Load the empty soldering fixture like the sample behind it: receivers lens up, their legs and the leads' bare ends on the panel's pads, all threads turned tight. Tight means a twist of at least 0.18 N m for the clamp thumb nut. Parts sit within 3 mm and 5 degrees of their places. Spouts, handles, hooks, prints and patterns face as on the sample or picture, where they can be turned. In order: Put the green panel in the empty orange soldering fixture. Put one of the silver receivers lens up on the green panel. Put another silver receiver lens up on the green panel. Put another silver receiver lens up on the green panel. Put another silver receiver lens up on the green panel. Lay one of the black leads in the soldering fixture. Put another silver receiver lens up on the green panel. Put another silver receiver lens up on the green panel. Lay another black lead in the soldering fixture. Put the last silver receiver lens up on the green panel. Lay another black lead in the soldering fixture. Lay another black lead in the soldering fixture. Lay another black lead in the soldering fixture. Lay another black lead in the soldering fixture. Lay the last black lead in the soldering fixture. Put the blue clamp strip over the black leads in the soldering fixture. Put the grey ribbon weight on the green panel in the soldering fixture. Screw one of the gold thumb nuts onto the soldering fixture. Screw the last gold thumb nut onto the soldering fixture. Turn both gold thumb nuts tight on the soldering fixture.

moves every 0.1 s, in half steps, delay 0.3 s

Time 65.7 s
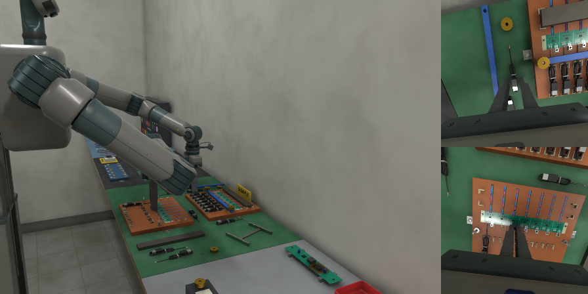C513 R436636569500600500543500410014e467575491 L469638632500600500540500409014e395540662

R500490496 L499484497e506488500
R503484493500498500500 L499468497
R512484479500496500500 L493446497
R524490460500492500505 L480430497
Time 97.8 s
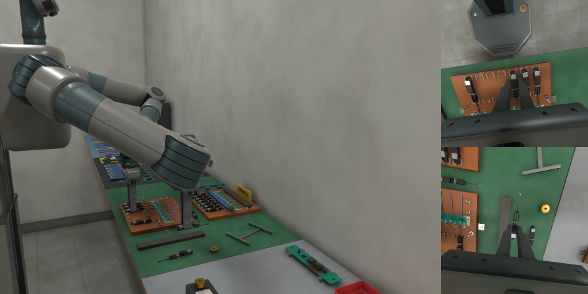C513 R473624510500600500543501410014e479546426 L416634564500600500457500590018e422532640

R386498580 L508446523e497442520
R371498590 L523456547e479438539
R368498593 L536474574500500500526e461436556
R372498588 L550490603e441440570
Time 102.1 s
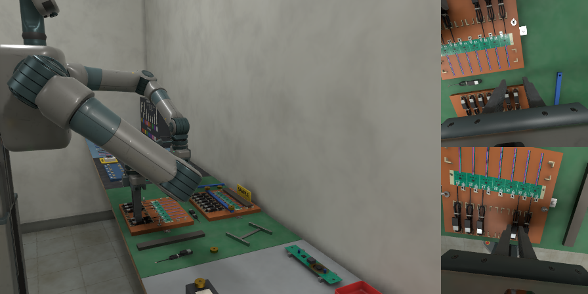C513 R426633543502600500543499410018e472573474 L460624598500600500458500591044e412515655

R579496411500496500500 L533544420
R595498393500496500500e526442349 L520550454
R602498385500494500500e519430340 L509544478
R605498382e507424338 L502526494
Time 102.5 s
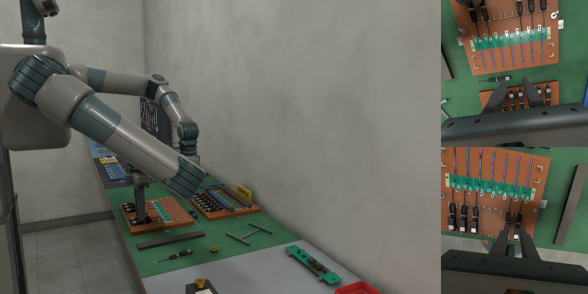C513 R431630538502600500543499410027e476568467 L470626575499600500458500591044e427519637

R605498382500494500500e492426343
R605498384e481426354
R601498387500496500500e475430370
R587500403500496500500
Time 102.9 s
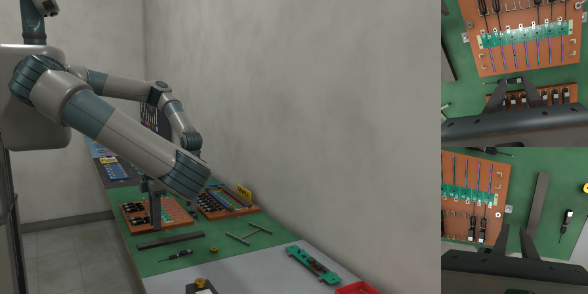C513 R449630518501600500546499411027e479557440 L473634569500600500458500591044e430526631

R570506424500496500500
R544514453 L497498501
R523522474
R506518490
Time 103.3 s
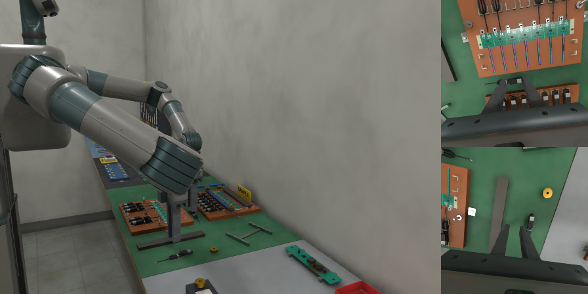C513 R469631496501600500549500413027e474543412 L473634569500600500458500591044e430526631

R501510496
hold
hold
hold
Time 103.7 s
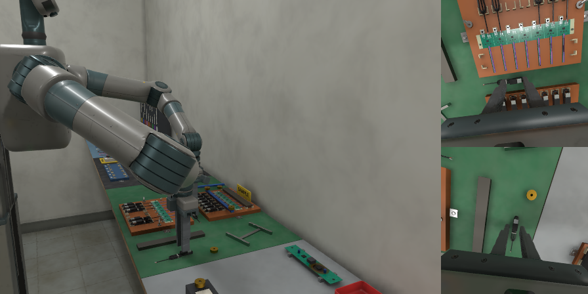C513 R473634491500600500550500413027e472543409 L473634569500600500458500591044e430526631

hold
hold
R497496503 L497498503
R496496505 L496498505
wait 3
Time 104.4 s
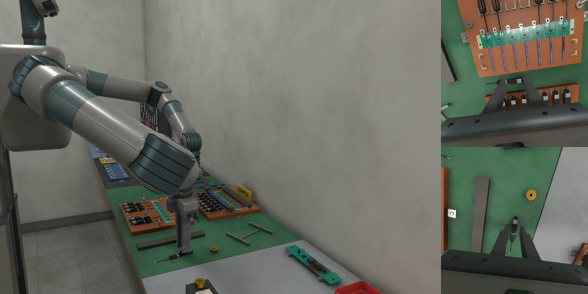C513 R473634491501600500550500413027e472543409 L473634569500600500458500591044e430526631

hold
R497502501499500502500 L499502502
R500506500 L499506502
R500512500 L499510502
R500514500 L499514502
R498514499 L499514502
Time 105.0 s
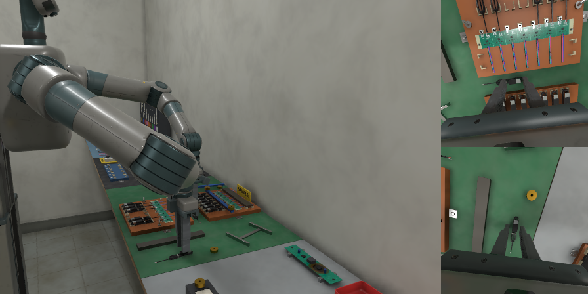C513 R473634491500600500550500413027e472543410 L473634569500600500458500591044e430526631

R497510501 L497510501
hold
R497500501500502500473 L498500499500500500460
L497500501500500500460
